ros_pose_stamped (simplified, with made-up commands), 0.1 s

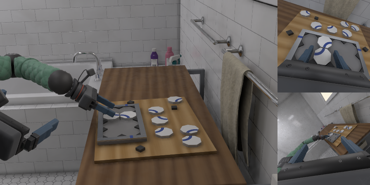R 628 -49 1151, 8 99 -10, 91 -11 -41, 110. L 612 518 902, 79 25 -57, 30 -95 0, 67. Base. Camera 970 -573 1404, -21 91 -36, 98 21 -4
right_pose: {position: {x: 0.6284, y: -0.0494, z: 1.1507}, orientation: {x: -0.638, y: -0.377, z: -0.388, w: 0.548}}
right_gripper: {position: 0.1100}
left_pose: {position: {x: 0.6117, y: 0.5183, z: 0.9024}, orientation: {x: -0.875, y: -0.136, z: -0.460, w: 0.072}}
left_gripper: {position: 0.0667}
base: {forward: 0.0000, left: 0.0000, turn_left: 0.000}

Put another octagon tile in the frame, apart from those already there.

right_pose: {position: {x: 0.6286, y: -0.0494, z: 1.1506}, orientation: {x: -0.638, y: -0.377, z: -0.388, w: 0.548}}
left_pose: {position: {x: 0.6353, y: 0.5359, z: 0.9137}, orientation: {x: -0.877, y: -0.137, z: -0.456, w: 0.070}}
left_gripper: {position: 0.0737}
base: {forward: 0.0001, left: -0.0001, turn_left: 0.000}
